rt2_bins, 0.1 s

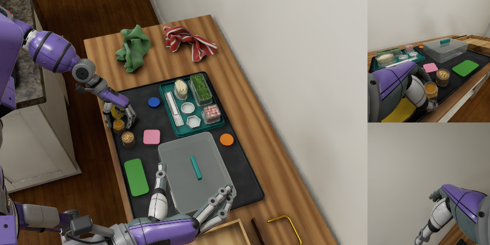R 461 -208 1378, 65 75 -13, 76 -64 7, 96, tips 15 -12 123, 21 106 124, 4 106 125, -13 107 122. L 368 245 895, -16 -49 -86, -96 30 1, 50, tips 15 -14 125, 23 -79 125, 6 -79 125, -10 -40 66. Base. Camera 361 -394 1897, 20 49 -85, 95 -32 4

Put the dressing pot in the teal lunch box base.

0 128 128 128 128 128 128 0 128 128 128 128 128 128 128 128 128 128 128 128 128 128 128 128 128 128 132 128 125 128 128 131 128 128 130 128 128 128 128 128 128 128
